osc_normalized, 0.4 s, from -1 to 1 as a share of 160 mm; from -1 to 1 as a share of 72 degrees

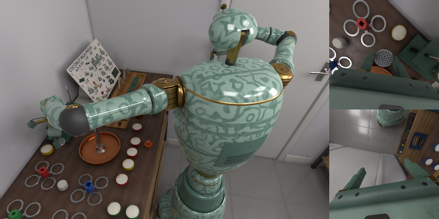R 404 -198 283, 0 0 -100, 0 100 0, 110. L 194 696 112, 0 17 -99, 100 -1 0, 50. Base. Camera -535 432 892, 71 -23 -67, -28 -96 4

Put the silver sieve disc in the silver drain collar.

[0.000, 0.000, 0.000, 0.000, 0.000, 0.000, -1.00, 0.581, -0.082, 0.134, -0.001, 0.001, 0.078, 0.27, 0.000, 0.000, 0.000]
